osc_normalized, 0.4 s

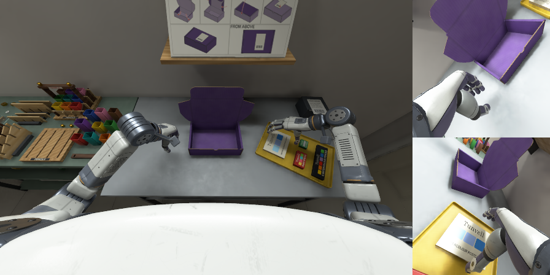R 483 -369 866, 2 3 -100, 50 86 4, 96, tips 15 -19 119, 21 112 120, 4 114 120, -13 116 116, -27 109 99. L 405 146 922, -13 5 -99, -93 34 14, 34, tips 15 -22 124, 21 -71 125, 4 -71 125, -13 -71 121, -28 -73 110. Base. Head 0 57. Camera 120 0 1428, 54 0 -84, 0 -100 0

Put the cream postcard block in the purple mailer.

[0.007, -0.006, -0.109, 0.000, 0.000, 0.000, -1.00, 0.001, -0.059, -0.021, 0.000, 0.041, -0.020, 0.003, 0.016, -0.006, 0.000, 0.000, 0.000, 0.000, 0.000, 0.000, 0.000, 0.000, 0.000, 0.000, 0.000, 0.000, 0.30, 0.000, 0.000, 0.000, 0.000, 0.000, 0.000, 0.000, 0.000, 0.000, 0.000, 0.000, 0.000, 0.000, 0.000, 0.000, 0.000, 0.000, 0.000, 0.000, 0.000]
